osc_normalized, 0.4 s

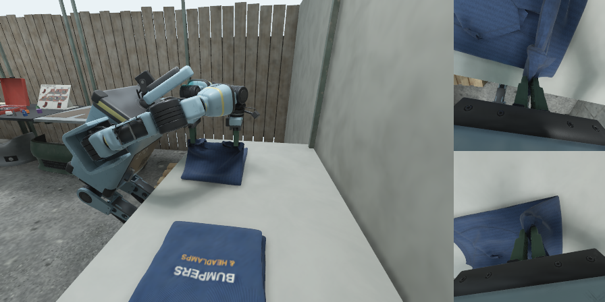R 582 -39 161, 0 -1 -100, 2 -100 1, 9. L 384 -41 163, -1 1 -100, 1 -100 -1, 7. Base. Camera 686 -875 481, -16 91 -39, 99 17 0

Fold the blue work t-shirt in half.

[0.000, 0.000, 0.000, 0.000, 0.000, 0.000, 0.88, 0.000, 0.000, 0.000, 0.000, 0.000, 0.000, 0.90, 0.011, 0.419, 0.002]
